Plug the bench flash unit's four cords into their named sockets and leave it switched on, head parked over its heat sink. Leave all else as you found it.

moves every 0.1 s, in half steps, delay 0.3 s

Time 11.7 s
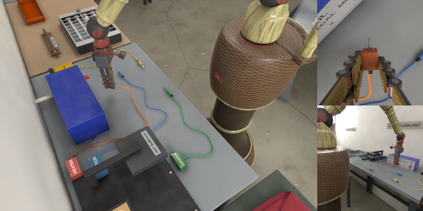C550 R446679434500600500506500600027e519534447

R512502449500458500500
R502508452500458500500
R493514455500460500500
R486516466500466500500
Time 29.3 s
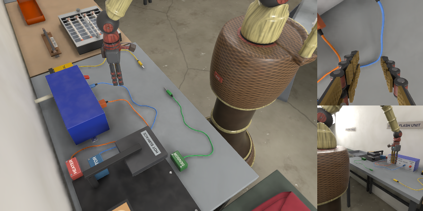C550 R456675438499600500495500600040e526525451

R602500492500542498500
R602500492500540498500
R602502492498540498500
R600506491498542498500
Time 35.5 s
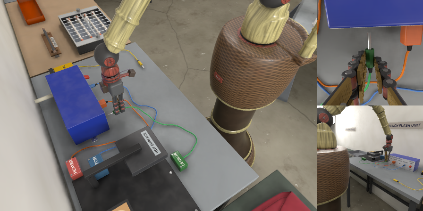C550 R457683401500600500448500586015e524535429

R496496498
R492496497
R492496497
R492496497
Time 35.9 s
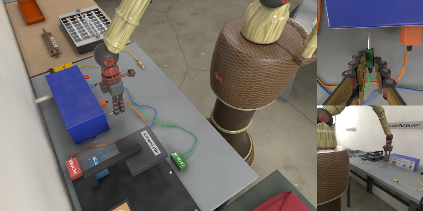C550 R457683401500600500448500585015e523535429

R492498497
R491498495
R489496495
R491494495
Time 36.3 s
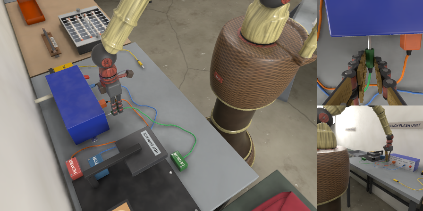C550 R455683400500600500448500586015e523537429

hold
hold
hold
R496496498
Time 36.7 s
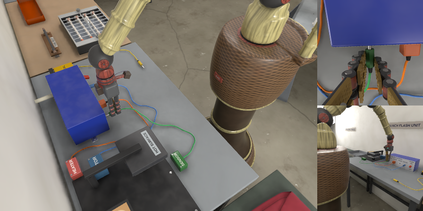C550 R453683398500600500448500586015e522538428

R489496495
R485496490
R481496490
R483496490
R481496490
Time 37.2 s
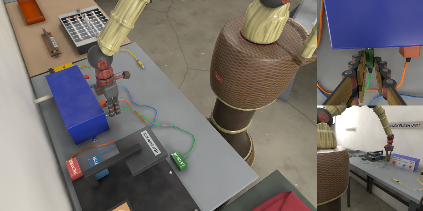C550 R452683398500600500448500586015e521539428

R477494487
R478492485
R479492488
R481492488
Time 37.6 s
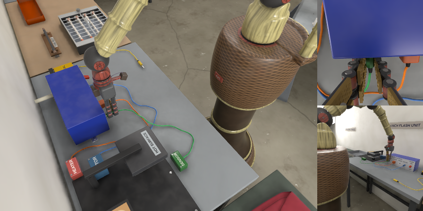C550 R450683397501600500448500586015e520542427

R479492488
R478492485
hold
R479490488
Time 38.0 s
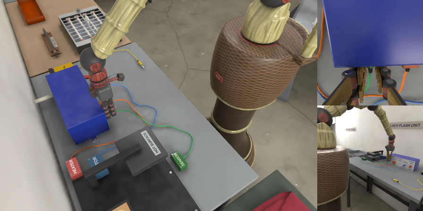C550 R448683396502600501448500586015e519544426

hold
hold
R487492490
R495492495
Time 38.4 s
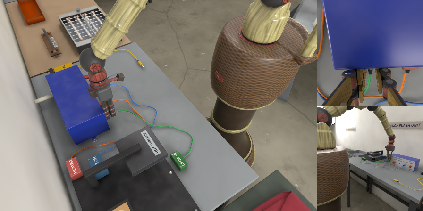C550 R448683395501600501448500585015e519545426

R502494500
R508494503498500502511
hold
R506494501
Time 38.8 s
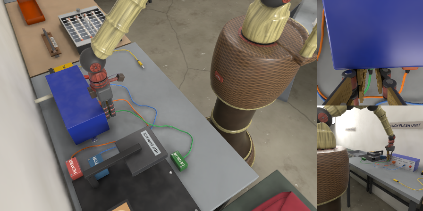C550 R448683395501600501448500585014e519544426

R504494500
hold
hold
hold
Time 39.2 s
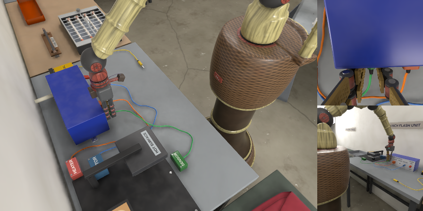C550 R448683395500600500448500585026e520542427

hold
hold
R509482507500500500514
R518466514500498500500
R527452529500488502500
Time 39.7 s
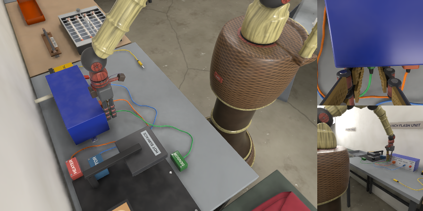C550 R448683395500600500448500585026e520542427

R533454548500476500500
R532468572500466500500
R527484594500462500500
R526496610502460498500
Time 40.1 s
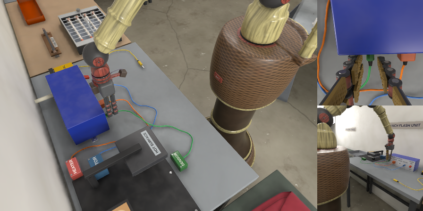C550 R451678398500600500446500584030e523536429

R525498614502458498500
R525498614502458500500
R527500614500458500500
R527500614502458500500
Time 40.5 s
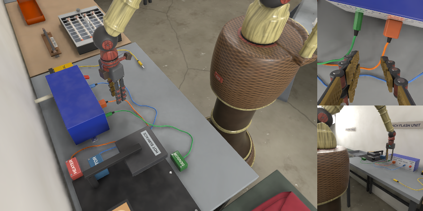C550 R457674417500600500424500565040e526526441

R527500612502458500500
R525498612502458500500
R525498612502458500500
R527500612502458500500
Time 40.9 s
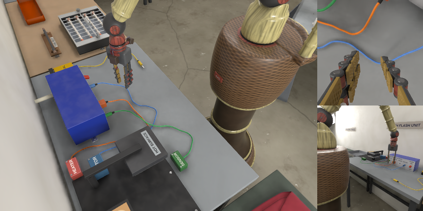C550 R462675440500600499408500540040e527522453

R529502612502458500500
R525502610502458500500
R524504603502458500500
R523512593502458498500
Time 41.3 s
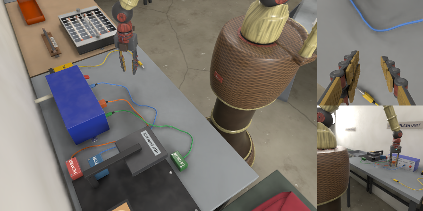C550 R466675459500600499401500516040e529520463

R521518581504458500500
R516524566504458500500
R516526552502458500500
R511522540502458500500
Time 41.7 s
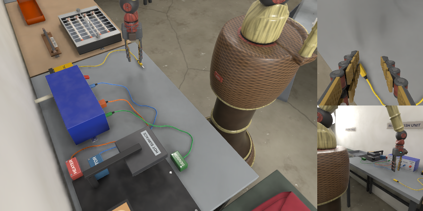C550 R471677482500600499401500483040e530521477

R509516529502460500500
R506508515502474500500
R505502505
hold
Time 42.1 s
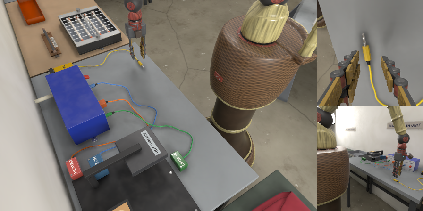C550 R473683493500600499410500456040e529524483

hold
hold
hold
R502496498
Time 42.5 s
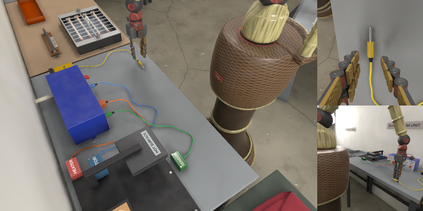C550 R474684494500600500414500448040e528525483

R504496496
hold
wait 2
R502508498
R502520496500502500500
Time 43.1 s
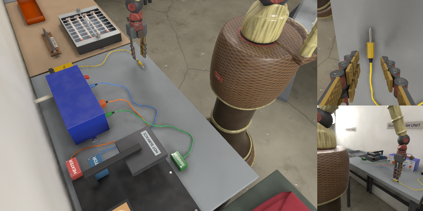C550 R474684494500600500414500449040e528525483

R502534496
R502534496500502502469
R504532496
R504522496
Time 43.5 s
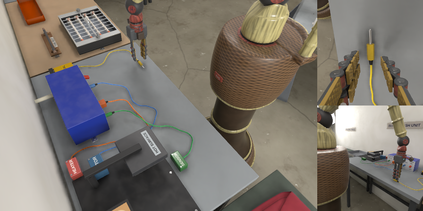C550 R474687493500600500414500449040e527526483

R502510498
hold
hold
hold
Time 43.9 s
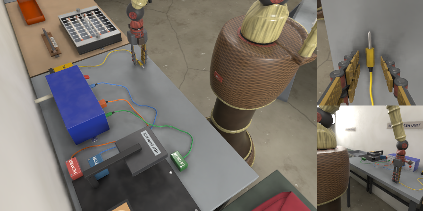C550 R474693493500600500413500450039e525531483

R502496498
hold
hold
hold
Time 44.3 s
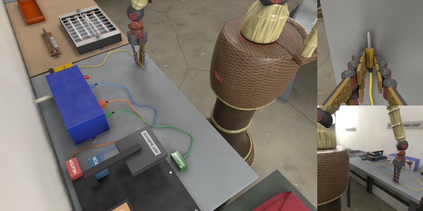C550 R474693493500600500413500450015e524532483

hold
R500480496500508500500
R499462494500518500500
R496442485500528500500
R495436477500536500500
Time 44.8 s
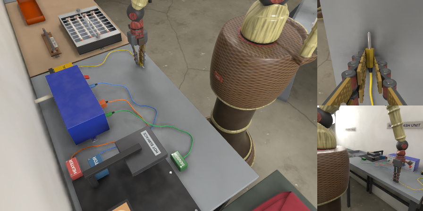C550 R474693493500600500413500450015e524532483

R484438462500540500500
R478448449498540498500
R471466436498540498500
R468480432500540500500
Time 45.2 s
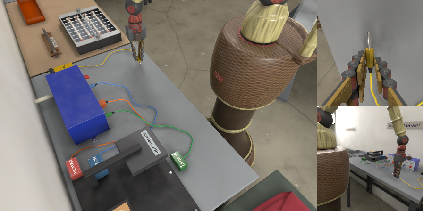C550 R472681489499600500404499473015e529523479

R466490430500540500500
R468494428498540502500
R468494428498540502500
R468494428498540502500
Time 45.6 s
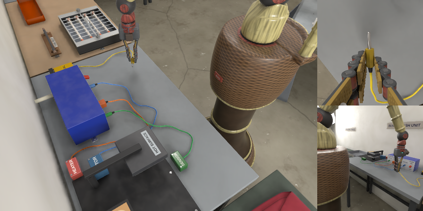C550 R466677477500600501400500496015e528522473

R466492430500540500500
R468494428498540500500
R468496428498540500500
R466494428498540502500
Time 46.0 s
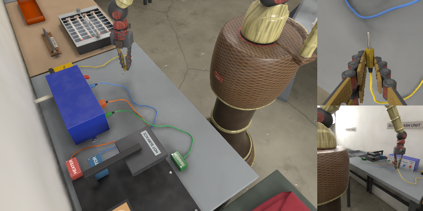C550 R458677461500600500404500528015e525525463

R466494430500540502500
R468496430500540502500
R466502432500540500500
R463508437498542500500
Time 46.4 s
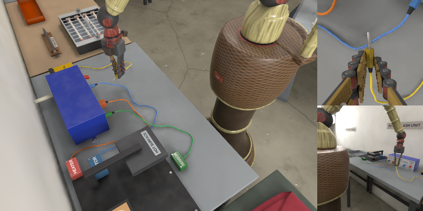C550 R451676447500600500415500553015e522529455

R466518450498540502500
R470522464498540502500
R476522477500532502500
R484516486500524502500
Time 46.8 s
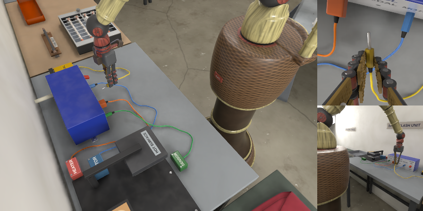C550 R443679435501600500434500575015e518535449

R493508495500512502500
R498500498
hold
hold
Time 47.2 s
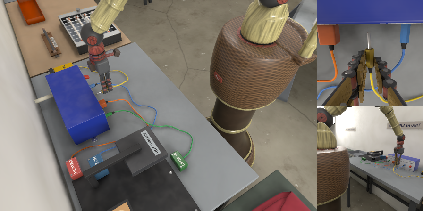C550 R439683431500600500448500585015e515540446

R498496498500502500500
R495496495
R491496495
R491498495
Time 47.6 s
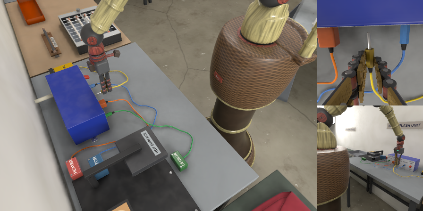C550 R439683431500600500448500585015e515541446

R493498493
R493496493
R491494493
R491496493
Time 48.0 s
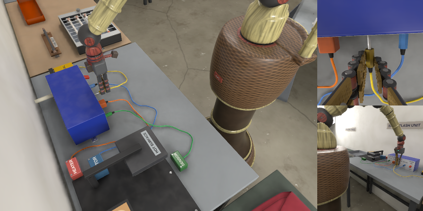C550 R437683430500600500448500586015e514542446

hold
hold
hold
hold
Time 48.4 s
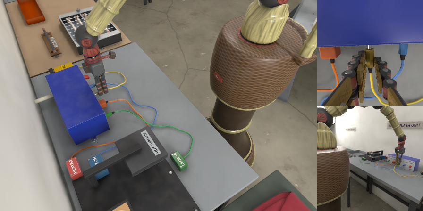C550 R435683428500600500448500586015e513544445

hold
R496496496
R489496491
R485496488
R481494488
R483494488
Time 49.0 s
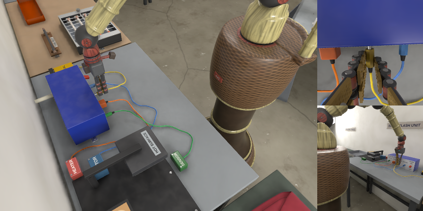C550 R435683428500600500448500586015e513544445

R481494488
R478494485
R478494485
R480492486
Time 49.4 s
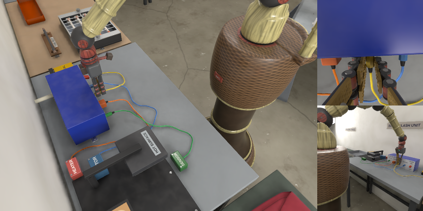C550 R432683427501600501449500586015e512548444

R482492486
R480490486
R479490488
hold
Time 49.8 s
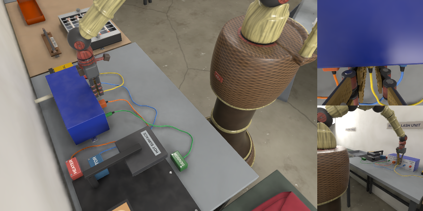C550 R430683425502600501449500586015e510550443

hold
R487490490
R495492495
R502492500
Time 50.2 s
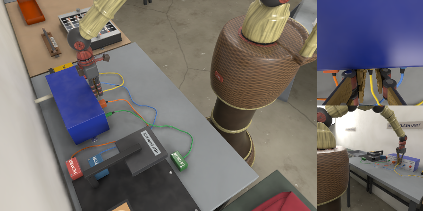C550 R429684425501600501448500586015e510551443

R508492503498502502511
hold
R504492500
R504492498500500500500
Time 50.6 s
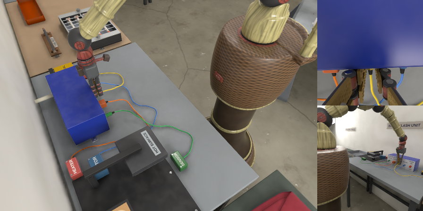C550 R429684425500600501448500586015e511549443

hold
hold
hold
hold
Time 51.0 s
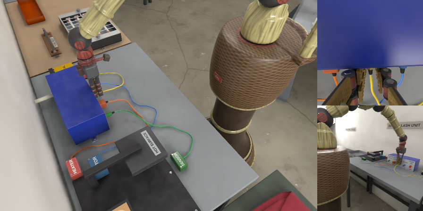C550 R430683425500600500449500586022e511548444

Re491506495
hold
hold
hold
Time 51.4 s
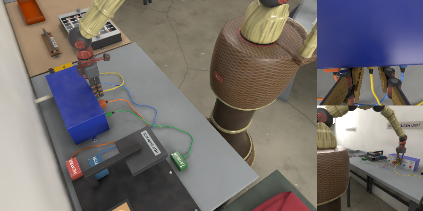C550 R430683425500600500449500586026e511548444

hold
R506480503500500500507
R507464507
R502446520
R496444538
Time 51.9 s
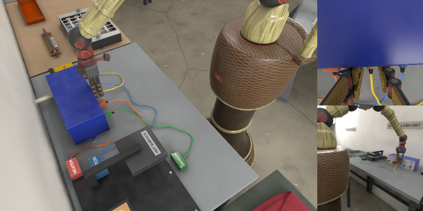C550 R430683425500600500449500586026e511547444

R477458562
R462478582
R453494593
R451498591
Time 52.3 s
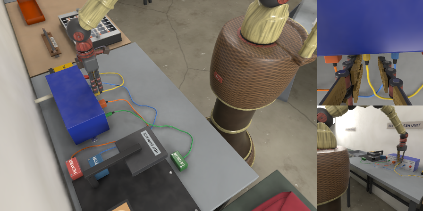C550 R429674430500600500449500586033e513541448

R459510576
R469528555
R483542528
R491546509
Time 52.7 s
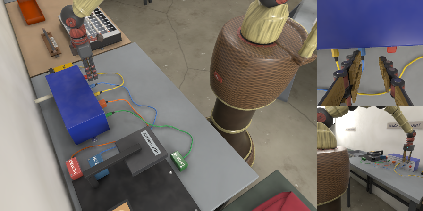C550 R419673448501600499449501586033e508547457

R498540498
R500530496
R502512498
hold
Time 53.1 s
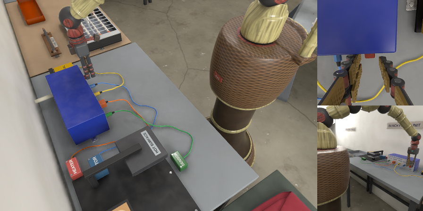C550 R415680453501600500449501586033e505555459

hold
hold
hold
R502498498500500500483
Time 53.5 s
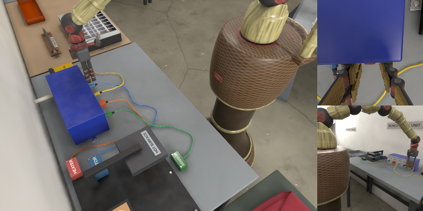C550 R415685453500600500449500586033e504558459

hold
hold
hold
hold
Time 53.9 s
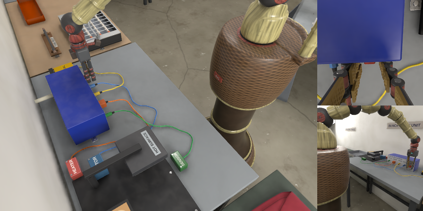C550 R415685453500600500449500586033e504558459

hold
hold
hold
R502494500500500502495
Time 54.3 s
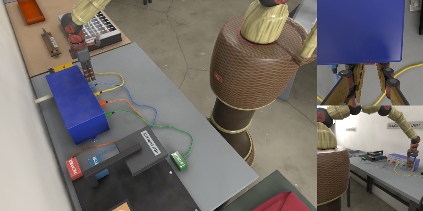C550 R415685453500600500449500586019e504558459

hold
hold
hold
hold
hold
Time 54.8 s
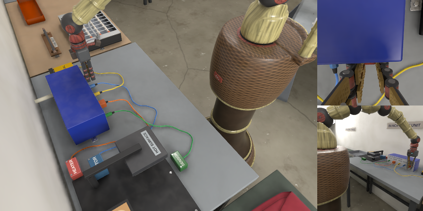C550 R415685453500600500449500586019e504558459

hold
R504488500
R504480500
R506472501
R506464501
R504458500
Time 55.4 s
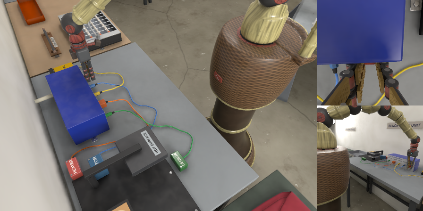C550 R415685453500600500449500586019e505558459

R498462498
R496474496
R496484498500500502500
hold
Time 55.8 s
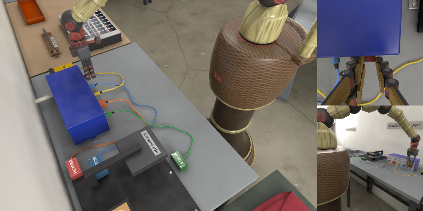C550 R416680454500600500448500586020e506554459

R498484498
hold
R498484498500502502510
R498488498
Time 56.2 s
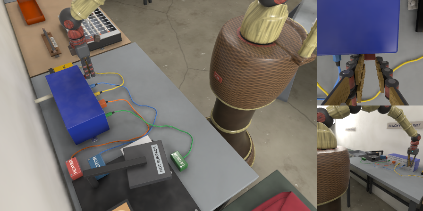C550 R416680454501600500448501585020e506554459

R500492498
R502496498500500504500
hold
hold
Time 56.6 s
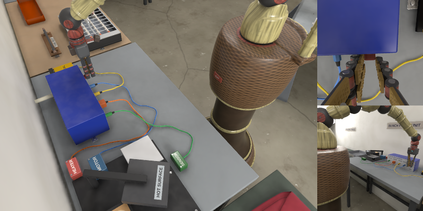C550 R415679453501600500448500586022e506553459

R504498500
hold
hold
hold
